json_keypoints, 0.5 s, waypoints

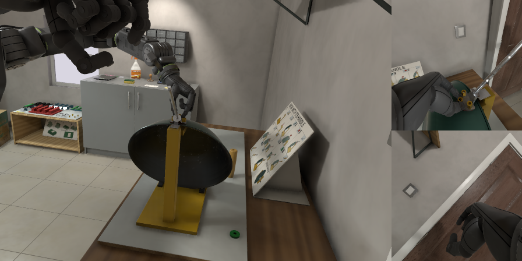R 602 -278 510, 64 0 -77, 77 0 64, 11, tips 14 23 91, 14 56 92, 5 36 62, -8 34 55, -17 33 50. L 565 217 313, -1 -52 -85, -100 -1 2, 0, tips 12 -30 105, 14 -48 106, 5 -37 59, -8 -34 53, -18 -33 48. Base. Camera 701 -531 538, -11 94 -33, 99 15 8
{"right": {"points": [525.0, -277.8, 601.9, 589.9, -278.3, 499.8, 613.6, -278.3, 519.4], "thumb": [14.3, 22.9, 90.9], "index": [14.4, 56.1, 92.0], "middle": [5.0, 36.2, 62.2], "ring": [-7.9, 33.6, 55.3], "little": [-17.4, 33.2, 50.4]}, "left": {"points": [566.1, 279.0, 415.8, 554.7, 216.5, 313.5, 575.0, 216.6, 313.1], "thumb": [12.2, -29.6, 104.6], "index": [13.6, -48.3, 105.9], "middle": [5.2, -36.7, 58.7], "ring": [-8.3, -33.8, 52.9], "little": [-17.9, -32.8, 47.6]}, "base": [0.0, 0.0, 0.000]}

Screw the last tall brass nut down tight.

{"right": {"points": [525.9, -278.0, 601.5, 590.7, -278.4, 499.3, 614.4, -278.4, 519.0], "thumb": [14.2, 23.1, 90.8], "index": [15.0, 55.3, 92.0], "middle": [5.0, 36.3, 62.3], "ring": [-8.0, 33.6, 54.9], "little": [-17.7, 33.2, 49.8]}, "left": {"points": [594.0, 273.3, 416.1, 558.8, 219.3, 314.4, 577.0, 211.1, 314.5], "thumb": [12.1, -34.5, 103.4], "index": [14.6, -41.3, 104.0], "middle": [5.2, -36.8, 56.9], "ring": [-8.3, -34.7, 50.6], "little": [-18.1, -33.8, 45.6]}, "base": [-0.1, 0.0, 0.000]}
